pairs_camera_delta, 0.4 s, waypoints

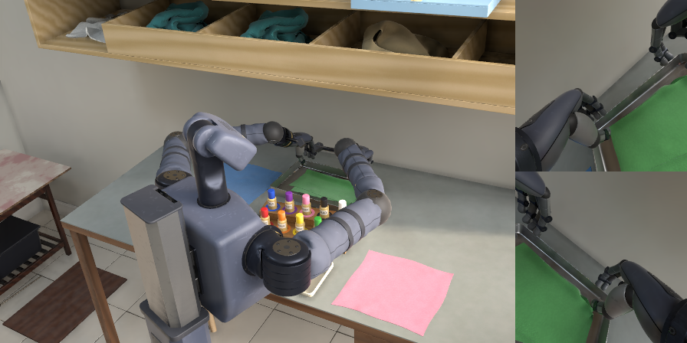R 334 -1 1967, 18 71 68, 41 -68 60, 25, tips 15 27 124, 23 67 125, 6 67 126, -10 40 66, -22 39 59. L 178 -45 2067, 27 73 62, -64 62 -45, 24, tips 15 -27 124, 21 -66 125, 4 -67 125, -13 -67 122, -28 -68 109. Base. Camera 1128, -10 -85 -52

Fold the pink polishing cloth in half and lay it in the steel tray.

R: position x=-48 y=-40 z=-90 rotation rx=-8.4 ry=-2.3 rz=+5.6 grip=-1 thumb thumb_x=+0 thumb_y=-1 thumb_z=+0 middle middle_x=+0 middle_y=+0 middle_z=-1 ring ring_x=+0 ring_y=+0 ring_z=+0 little little_x=+0 little_y=+0 little_z=+0 | L: position x=-48 y=-40 z=-91 rotation rx=-8.6 ry=-2.7 rz=+5.7 grip=+1 thumb thumb_x=+0 thumb_y=+1 thumb_z=+0 index index_x=+0 index_y=+0 index_z=+0 middle middle_x=+0 middle_y=+0 middle_z=+0 ring ring_x=+0 ring_y=+0 ring_z=+0 little little_x=+0 little_y=+0 little_z=+0 | base forward=+0 left=+0 turn_left=+0.0
